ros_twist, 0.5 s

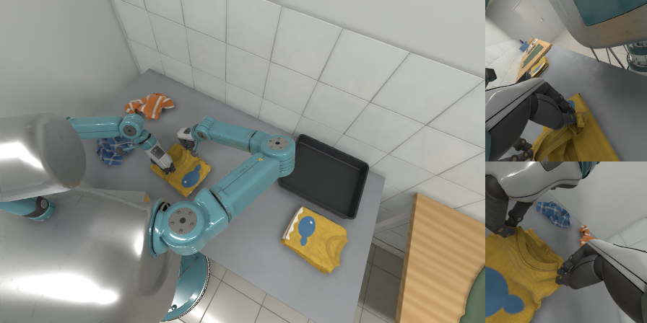R 468 -144 875, 0 0 -100, 52 86 0, 0, tips 16 38 125, 21 52 126, 3 46 125. L 348 -73 879, 0 0 -100, 51 86 0, 0, tips 15 -37 125, 21 -50 126, 5 -47 125. Base. Camera -29 -328 1692, 48 -5 -88, 3 -100 7

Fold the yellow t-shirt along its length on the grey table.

right_twist: {linear: {x: -0.030, y: -0.049, z: 0.074}, angular: {x: 0.00, y: 0.00, z: 0.00}}
right_gripper: {position: 0.000}
right_thumb: {thumb_x: 0.000, thumb_y: 0.000, thumb_z: 0.000}
right_index: {index_x: 0.000, index_y: 0.000, index_z: 0.000}
right_middle: {middle_x: 0.000, middle_y: 0.000, middle_z: 0.000}
left_twist: {linear: {x: -0.031, y: -0.044, z: 0.065}, angular: {x: 0.00, y: 0.00, z: 0.00}}
left_gripper: {position: 0.000}
left_thumb: {thumb_x: 0.000, thumb_y: 0.000, thumb_z: 0.000}
left_index: {index_x: 0.000, index_y: 0.000, index_z: 0.000}
left_middle: {middle_x: 0.000, middle_y: 0.000, middle_z: 0.000}
cmd_vel: {linear: {x: 0.000, y: 0.000}, angular: {z: 0.000}}
